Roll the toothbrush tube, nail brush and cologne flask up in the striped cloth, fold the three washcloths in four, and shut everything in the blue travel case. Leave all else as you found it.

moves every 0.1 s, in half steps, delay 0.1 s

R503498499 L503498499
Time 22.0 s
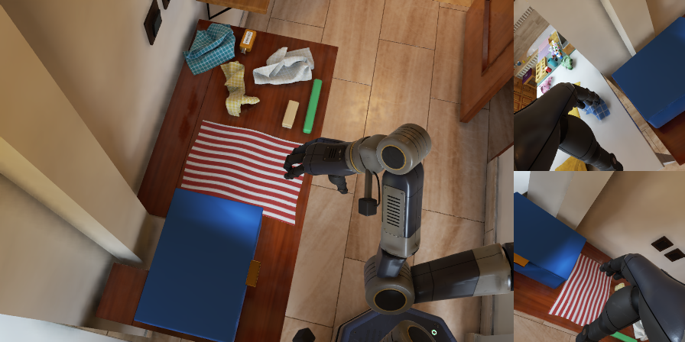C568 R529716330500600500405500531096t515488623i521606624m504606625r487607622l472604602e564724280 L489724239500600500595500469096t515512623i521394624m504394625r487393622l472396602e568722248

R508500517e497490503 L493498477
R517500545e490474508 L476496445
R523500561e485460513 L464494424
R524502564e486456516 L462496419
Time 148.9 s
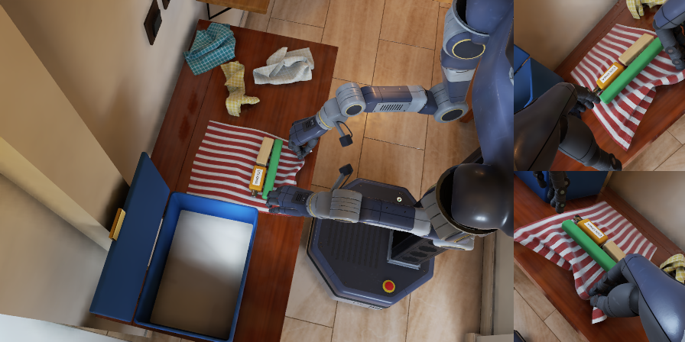C568 R533802383502598483401500487000t514542625i522552626m502548625r488547621l473549610e632771411 L524793341495600503590505457086t515505624i521403626m504404625r487403622l473412610e620766318

L523504497509502519500t500490500i500510500m500510500r500510500e564464494
L520504496508502521500t500497500i500504500m500505500r500504500l499497499e558464489
L520504496510502522500t500497500i500504500m500503500r500504500
L521506498511504520500t500501500i500500499m500501500
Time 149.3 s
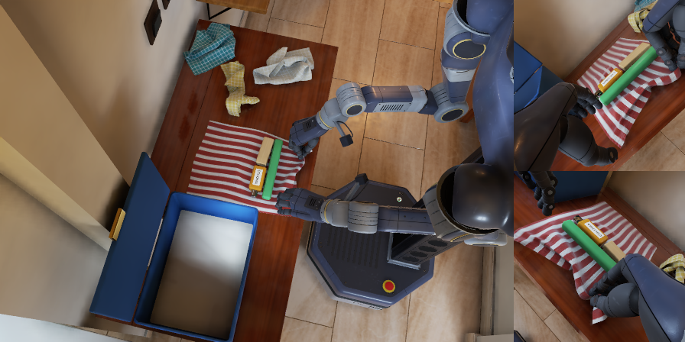C568 R533802383502598482401500487000t514542625i522552626m502548625r488547621l473549610e631771411 L528794341480597510587523457065t515493625i521414626m504414625r487413622l473417611e635758318

L521506498511504520500t500492500i500504500m500503500
L520506496511502520500t500498500i500501500m500501500
L519508498509502519500t500493499i500505500m500502499
L513512499509502519500t500502500i500499500m500499500
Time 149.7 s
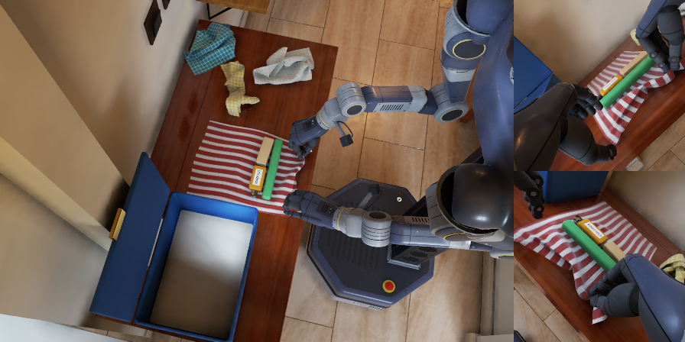C568 R533802383502598482401500487000t514542625i522552626m502548625r488547621l473549610e631771411 L531795341465592518581539457058t515489625i521416625m504417625r487415622l473417611e644751309

L510518498510500518500t500502500
L506518496509498515500
L505518498506498511500
L505518498506500511500
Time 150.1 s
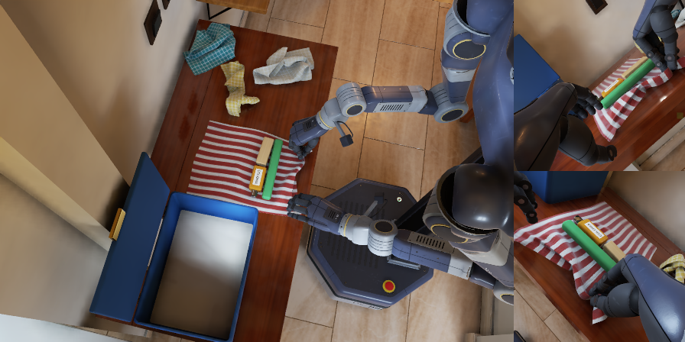C568 R533802383502598482401500487000t514542625i522552626m502548625r488547621l473549610e631771411 L533799340454586524576552460060t515490625i521416625m504416625r487415622l473417611e642747284

L506520501509500515500
L506520501510500518500
L506520501509500519500
L508520501506500516500
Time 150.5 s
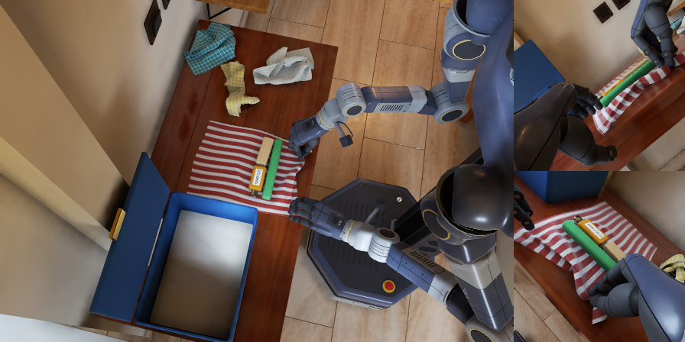C568 R533802383502598483401500487000t514542625i522552626m502548625r488547621l473549610e631771411 L533803340445578529569562463060t515491625i521416625m504416625r487415622l473417611e623745261

L505518502503500508500
L503518503
L501520503
L502516501
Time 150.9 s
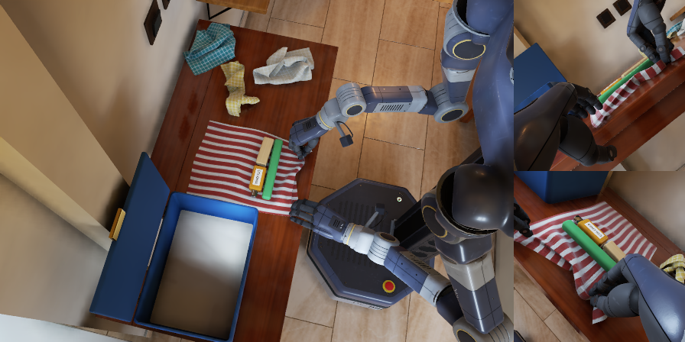C568 R533802383502598483401500487000t514542625i522552626m502548625r488547621l473549610e631771411 L534807340441574531566567465060t515491625i521416625m504416625r487415622l473417611e617746259

hold
hold
L502500501
L502502501
L500506500
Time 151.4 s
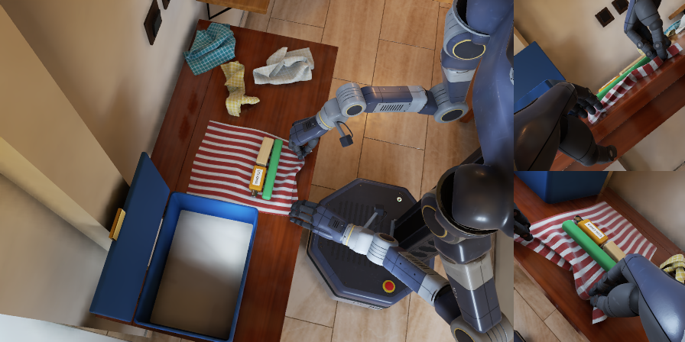C568 R533802383502598483401500487000t514542625i522552626m502548625r488547621l473549610e631771411 L534809340441575531566567465060t515491625i521416625m504416625r487415622l473417611e616747260

L500506500
L502506501
L502506501
L502506501
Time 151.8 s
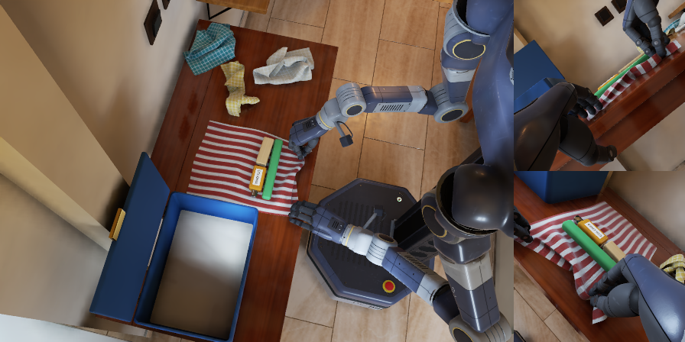C568 R533802383502598483401500487000t514542625i522552626m502548625r488547621l473549610e631771411 L534810340441574531566567465060t515491625i521415625m504415625r487415622l473417611e616748260

L502508501
L502508501i500501500
L502510501i500502500
L502512501i500503500m500503500
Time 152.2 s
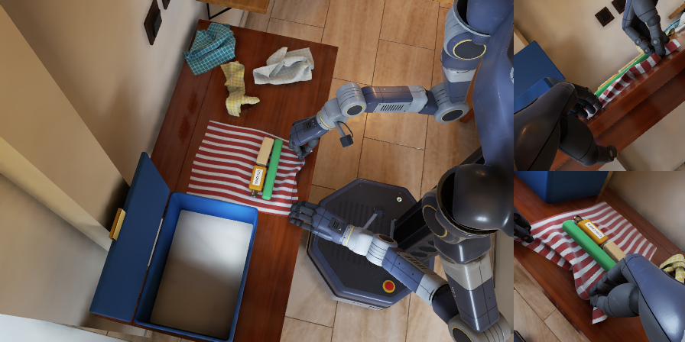C568 R533802383502598483401500487000t514542625i522552626m502548625r488547621l473549610e631771411 L534811340440574531565567465062t515491625i521413625m504413625r487415622l473417611e615748260

L500498500500500500500i500504500
L500498500499500497500m499505500
Li500504501
hold
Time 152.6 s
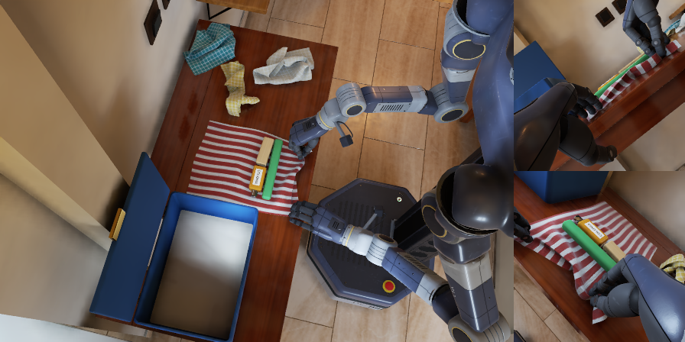C568 R533802383502598483401500487000t514542625i522552626m502548625r488547621l473549610e631771411 L534811340440574531565567465061t515491625i521415625m504415625r487415622l473416611e616748260

Li500503500m500503500
hold
R502500501
R506500501 L507504499
R510500498 L512504497
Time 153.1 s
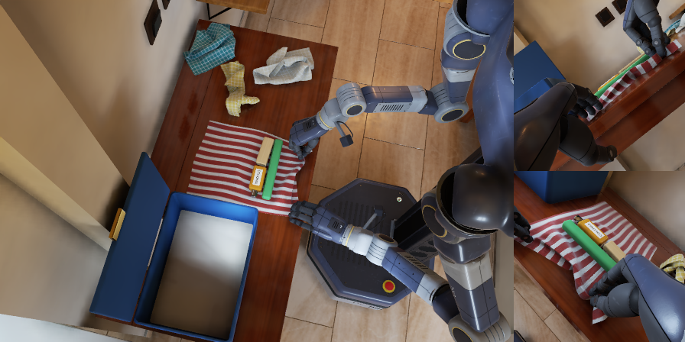C568 R533802383502598483401500487000t514542625i522552626m502548625r488547621l473549610e632771411 L534811340440574531565567465060t515491625i521416625m503416625r487415622l473416611e616748260

R510498498 L513502495m501502500
R512498497 L513502495
R512500497 L513504495
R512500499 L515504496
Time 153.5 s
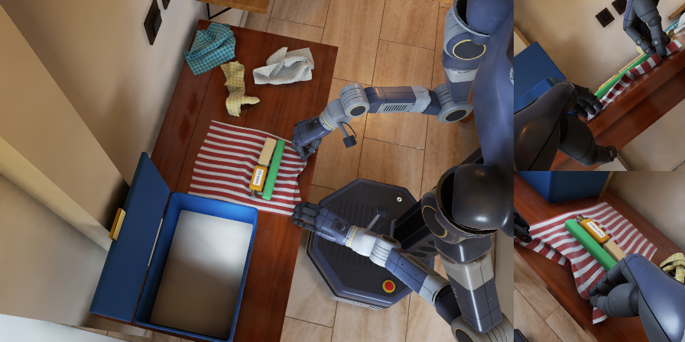C568 R536802383502598483401500487000t514542625i522552626m502548625r488547621l473549610e634770410 L536811339440574531565567465060t515491625i521416625m504416625r487415622l473416611e617747259

R512500499 L515504496
R512500499 L513502495
R512500499 L513502495
R510498498 L515504496
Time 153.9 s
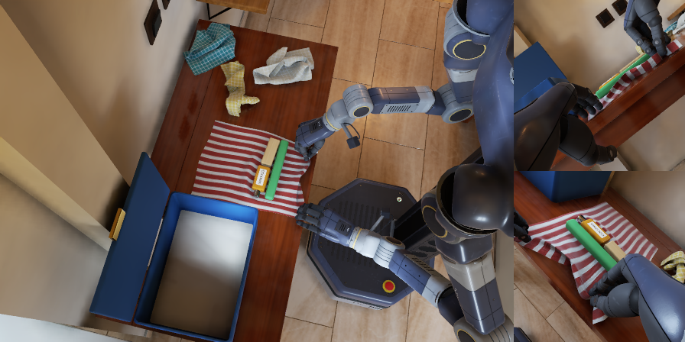C568 R538802382502598482401500487000t514542625i522552626m502548625r488547621l473549610e636770410 L539811338440574531565567465060t515491625i521416625m504415626r487415622l473416611e617746259

R510500498 L515504496m500502499
R512500499 L512502497
L508502497i499502500
Lm499502500
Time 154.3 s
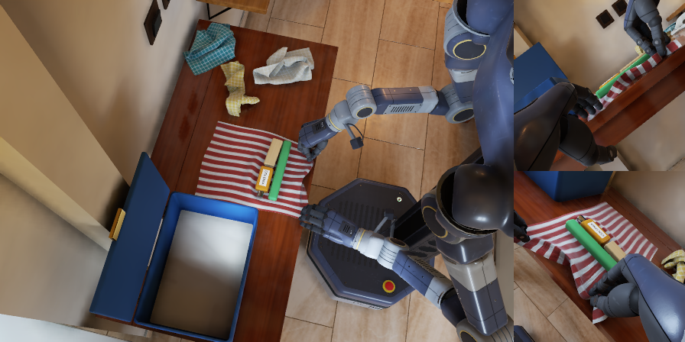C568 R540802382502598483401500487000t514542625i522552626m502548625r488547621l473549610e638769409 L541811338440574531565567465060t515491625i521416625m504416625r487415622l473416611e618744258

hold
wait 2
L500500500501500503500t500496500i501506500m500505500r500505500l499501499
L497496501504500506500i501505500l499504499
L497494503505500509500t500496500i501505500m500505500r500505500
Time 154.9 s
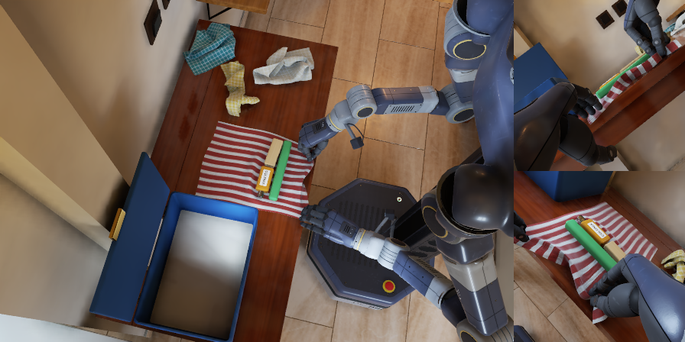C568 R540802382502598483401500487000t514542625i522552626m502548625r488547621l473549610e639769409 L541810338440573532565568466059t515490625i520417625m504417625r487416622l473417611e618744258

L498492505504500511500t500496500i500504500m500504500r500504500
L498492505507500510500t500499500i500501500m501500500r500505500
L497492503507500510500t500492499i500504500m500502500r500506500l500504499
L497490503504500511500t500498500i500501500m500501500r500500499l500500499
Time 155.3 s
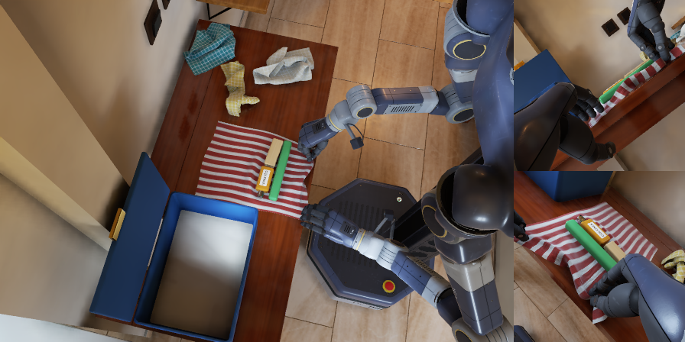C568 R540802382502598483401500487000t514542625i522552626m502548625r488547621l473549610e638769409 L540809338435568535560574469049t515486625i521422625m504422625r488422622l472420610e616746258

L497492503504500511500t500493499i500504500m500503500r500504500l500504500
L498496504506500511500t500502500i500499500m500500501r500497500l500497500e483512503
L498498504509500515500m500499500
L501500503509500515500m500499500
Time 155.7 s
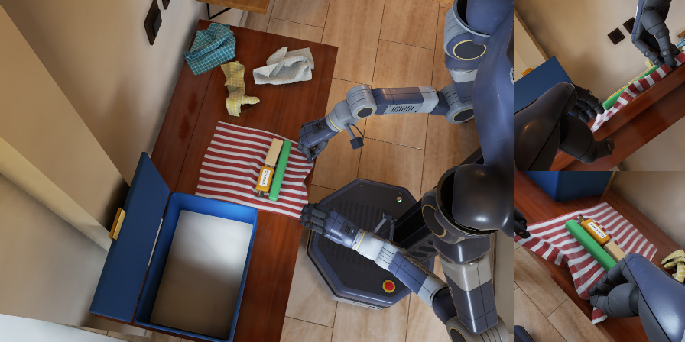C568 R540802382502598483401500487000t514542625i522552626m502548625r488547621l473549610e638769409 L539807339429560537553580472041t515480624i521425625m504424625r488425622l472423609e614748259

L501500503508500517500
L501498503508500517500
L501498503507500514500
L501500503505500509500
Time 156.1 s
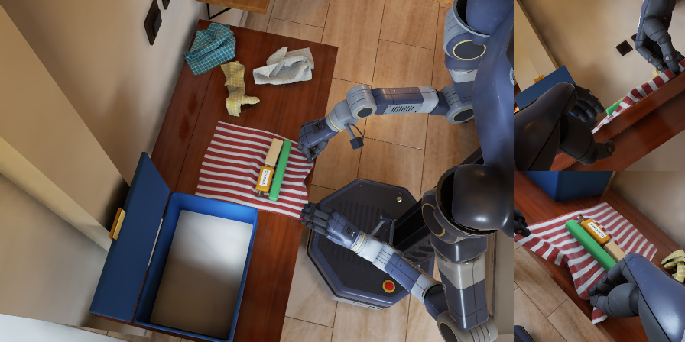C568 R540802382502598483401500487000t514542625i522552626m502548625r488547621l473549610e638769409 L539807340423548541543587477046t515483624i521423625m504423625r487422622l472420609e611752262

hold
hold
hold
L503500499t500495500i500505500m500505500r500505500l500505500
hold
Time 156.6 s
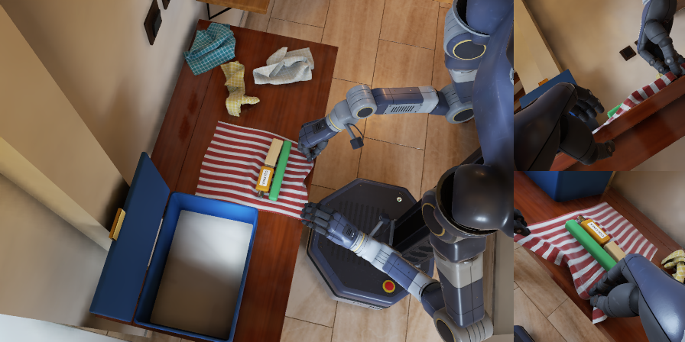C568 R540802382502598483401500487000t514542625i522552626m502548625r488547621l473549610e638769409 L538806340421545542539590479046t515483624i521423625m504423625r487422622l472420609e610753263

L504500500t500495500i500505500m500505500r500505500l500505500
L505500498t500496500i500505500m500505500r500505500l500505500
Lt500496500i500505500m500505500r500505500l500505500
Lt500496500i500505500m500505500r500505500l500505500
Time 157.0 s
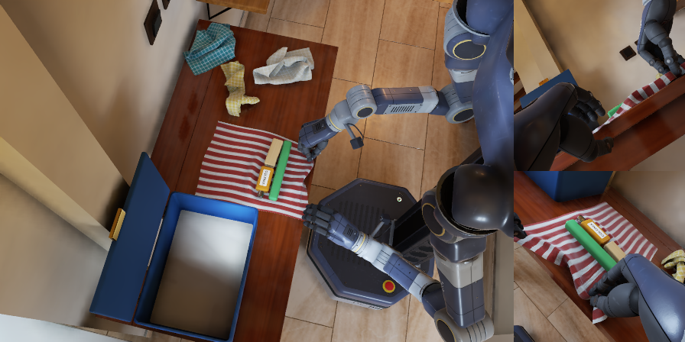C568 R540802382502598483401500487000t514542625i522552626m502548625r488547621l473549610e638769409 L539807339421545542539589479033t515478624i521430625m504430625r488429622l472427609e610753263

Lt500496500i500505500m500505500r500505500l500505500
Lt500496500i500505500m500505500r500505500l500505500
Lt500496500i500505500m500505500r500505500l500505500
Lt500496500i500505500m500505500r500505500l501505500
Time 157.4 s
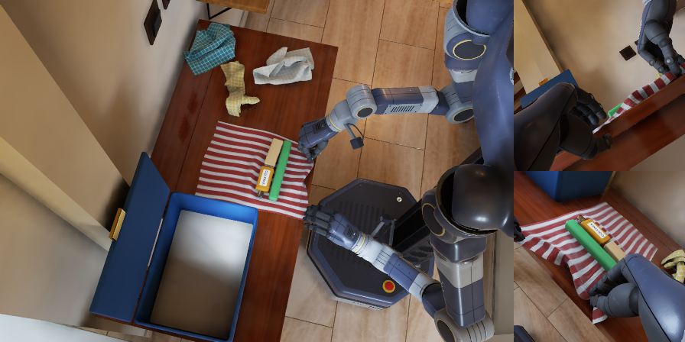C568 R540802382502598483401500487000t514542625i522552626m502548625r488547621l473549610e638769409 L539807339421545542539589479022t515473624i521436625m504436625r488435622l472434609e610753263

Lt500496500i500505500m500505500r500505500l501505500
Lt500496500i500505500m500505500r500505500l500505500
Lt500495500i500506500m500505500r500505500l500505500
Lt500495500i500506500m500505500r500505500l500505500
